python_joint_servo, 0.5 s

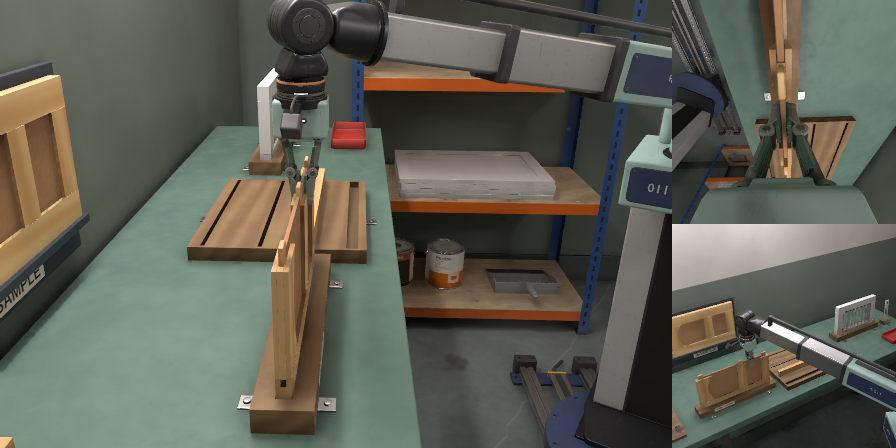R joints 36 99 174 170 -2 -99 113, 691 -466 152, -2 -2 -100, 51 -86 0, 4. Torso joints 591. Base. Camera 1361 23 441, -78 -50 -38, -54 84 0
arm.servo_j([0.621, 1.726, 0.174, 0.170, -0.028, -1.734, 1.977])
arm.gripper.move(0.004)
torso.move(0.591)
base.move(0.000, 0.000, 0.000)

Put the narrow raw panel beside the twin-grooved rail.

arm.servo_j([0.621, 1.724, 0.174, 0.170, -0.028, -1.731, 1.977])
arm.gripper.move(0.022)
